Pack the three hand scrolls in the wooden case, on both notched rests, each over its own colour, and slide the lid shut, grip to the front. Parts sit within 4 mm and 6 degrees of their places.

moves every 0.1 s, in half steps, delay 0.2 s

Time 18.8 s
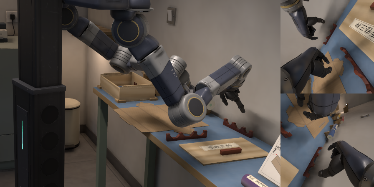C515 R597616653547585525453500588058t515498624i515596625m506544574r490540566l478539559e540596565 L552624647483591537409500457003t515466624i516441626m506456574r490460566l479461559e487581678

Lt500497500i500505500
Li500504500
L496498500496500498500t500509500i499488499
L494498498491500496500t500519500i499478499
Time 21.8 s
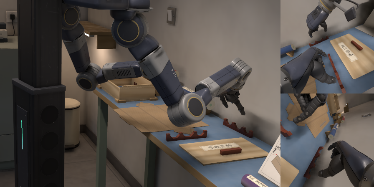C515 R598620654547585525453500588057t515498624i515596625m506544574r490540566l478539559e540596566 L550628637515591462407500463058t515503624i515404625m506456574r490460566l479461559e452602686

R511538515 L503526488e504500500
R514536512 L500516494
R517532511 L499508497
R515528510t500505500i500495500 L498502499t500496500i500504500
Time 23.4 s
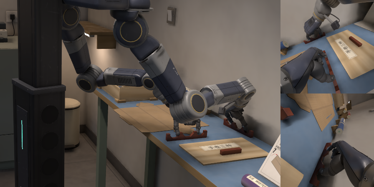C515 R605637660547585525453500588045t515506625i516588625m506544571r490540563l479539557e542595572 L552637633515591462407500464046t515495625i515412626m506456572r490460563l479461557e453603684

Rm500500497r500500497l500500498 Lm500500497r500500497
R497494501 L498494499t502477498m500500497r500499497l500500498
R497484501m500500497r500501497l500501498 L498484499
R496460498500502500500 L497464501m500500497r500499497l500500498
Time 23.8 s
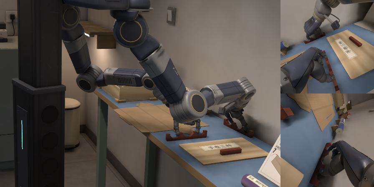C515 R605637660547585525453500588045t515506624i515588625m506544568r490540560l479540554e542595572 L552637633515592462407500464045t515495624i515413625m506456568r490460560l479460554e453603684

R495440496499504502500m500500497l500501498 L497442503
R487440488503510508500 L495422511500498500500
R478448480506518513500m500501498r500501499l500501499 L497410524m500499498r500499499l500499499e527474528
R470458473508526518500 L496412531500498500500e528470533
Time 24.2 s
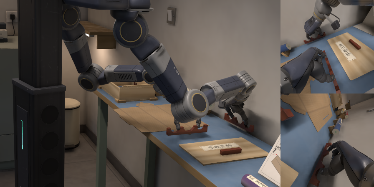C515 R605630660547585524455500589045t515506624i515588625m506544564r490541557l478541552e543594571 L552630633515591462407500464045t515495624i515413625m506456565r490459557l479460552e455602685

R467462469509530521500 L496422531500498500500
R465464469511530522500r499502499e469520476 L497444523500498500500t500477498r500498499l500499499
R466464467511528520500 L498464514
R464464466512528518500 L497480507
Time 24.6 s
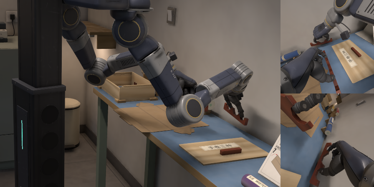C515 R599620654540589521472489596046t515506624i515588625m506545563r490542556l478542551e538598567 L552611639516591463408500462046t516495624i514413625m506455563r490458556l478459551e460597691

R464464466514530519500
R465464464516530519500 L497496501
R463464463517528518500
R463464463517528516500
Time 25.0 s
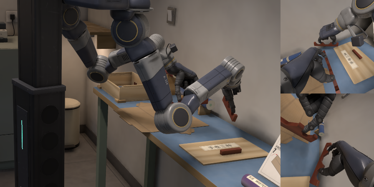C515 R592612647531592523497477597046t515506624i515588625m506545563r490543556l478542551e528603563 L552606641516591463408500462046t515494624i515413625m506455563r490457556l478458551e462595692

R461464463520528515500
R461462463521528513500
R461462463521526511500
R463466463520524510500
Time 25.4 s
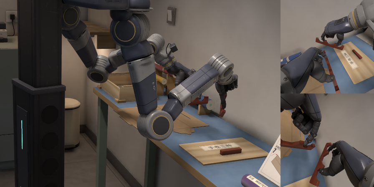C515 R583604639526592530522464591046t515506624i515588625m506545563r490543556l478542551e514609564 L552606642516591463408500462046t515494624i515413625m506455563r490457556l478458551e462595693

R466470467519522508500
R475476477515516506500
R484484487509510504500
R490492492504506502500
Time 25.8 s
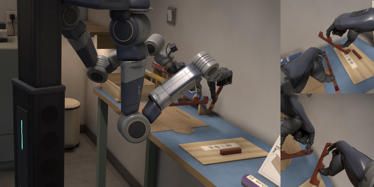C515 R575597631526588540541452578046t515506624i515588625m506545563r490543556l478542551e498612569 L552606642516591463408500462046t515494624i515413625m506455563r490457556l478458551e462595693

hold
hold
hold
hold
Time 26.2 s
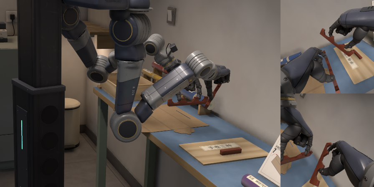C515 R573594629527587542546450573046t515506624i515588625m506545563r490543556l478542551e494613571 L552606642516591463408500462046t515494624i515413625m506455563r490457556l478458551e462595693

hold
B501504500
B503511500
R495498502500500500500 B505519500
B507526500
B509533501
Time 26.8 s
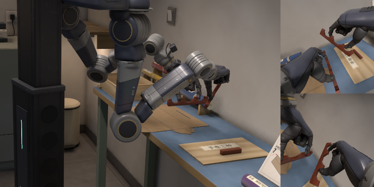C515 R573595631527587543546450573046t515506624i515588625m506545563r490543556l478542551e493612573 L551606643516592463408500462046t515494624i515413625m506455563r490457556l478458551e461595695

B511539501
B512545500
B513550500
B514555501
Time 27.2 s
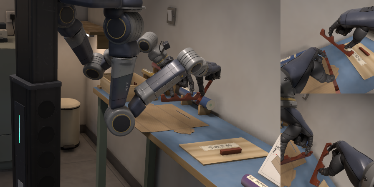C515 R567594645526587542546450574046t515506624i515588625m506545563r490543556l478542551e487612586 L545606657516591463408500461046t515494624i515413625m506455563r490457556l478458551e455595708

B516559501
B517563501
B517565501
B517566501
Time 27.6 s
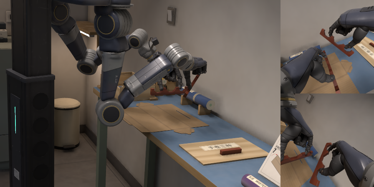C515 R557594668526587543546450574046t515506624i515588625m506545563r490543556l478542551e477613609 L535606680516592463408500461046t515494624i515413625m506455563r490457556l478458551e445595731

B518567500
B518567500
B517565501
B517563501
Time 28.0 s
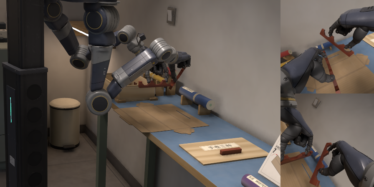C515 R544595697526587542546450574046t515506624i515588625m506545563r490543556l478542551e465613638 L523606709516591463408500461046t515494624i515413625m506455563r490457556l478458551e433595759

R499498497 B516561501
B515557500
B514553500
B513548501
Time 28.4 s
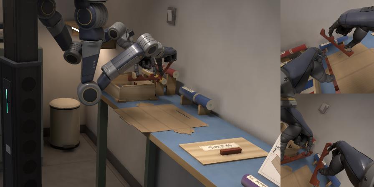C515 R532594724526587542545450574046t515506624i515588625m506545563r490543556l478542551e453612665 L511606736516591463408500461046t515494624i515413625m506455563r490457556l478458551e421595786

B511542501
B510536500
B508529500
B506522501
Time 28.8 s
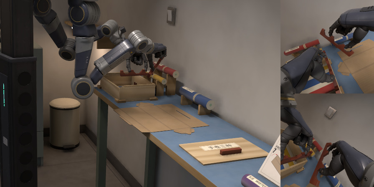C515 R523594745526587542545450574046t515506624i515588625m506545563r490543556l478542551e444612685 L501606757516591463408500461046t515494624i515413625m506455563r490457556l478458551e411595807

B504515501
B502508500
hold
hold
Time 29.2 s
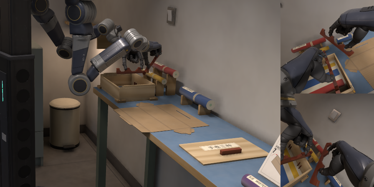C515 R519594756526587542545450574046t515506624i515588625m506545563r490543556l478542551e440612696 L497606767516591463408500461046t515494624i515413625m506455563r490457556l478458551e407595817

hold
hold
hold
hold
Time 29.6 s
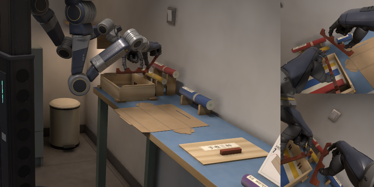C515 R519594755526587543545450574046t515506624i515588625m506545563r490543556l478542551e440612696 L497606767516592463408500461046t515494624i515413625m506455563r490457556l478458551e407595817

hold
hold
L500528506
L501552513
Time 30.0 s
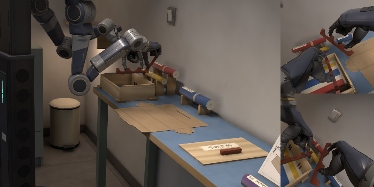C515 R519594756526587543545450574046t515506624i515588625m506545563r490543556l478542551e440612696 L497606767516591463408500461046t515494624i515413625m506455563r490457556l478458551e407595817

L499542513
L498520506
hold
L497500501
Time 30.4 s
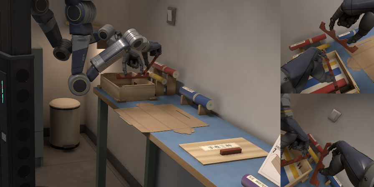C515 R519594755526587543545450574046t515506624i515588625m506545563r490543556l478542551e440613696 L497614769516591463408500461046t515494624i515413625m506455563r490457556l478458550e402598816

hold
hold
hold
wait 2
L499504497
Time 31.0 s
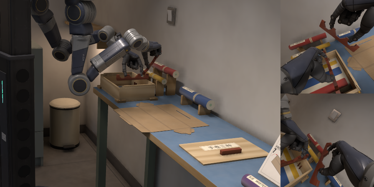C515 R519594755526587543545450574046t515506624i515588625m506545563r490543556l478542551e440612696 L497615770516591463408500461046t515494624i515413625m506455563r490457556l478458550e402598816

L500512496
L497524497
L496536498
L498548499e478514491
L498554499e478512491
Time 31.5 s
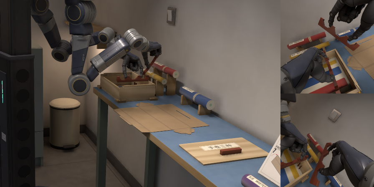C515 R519594755526587543545450574046t515506624i515588625m506545563r490543556l478542551e440612696 L498618769516592463408500461046t515494624i515413625m506455563r490457556l478458550e400599815

L498550499e480512490
L498542499e485512490
L498536499e487508490
L497530501e490506494
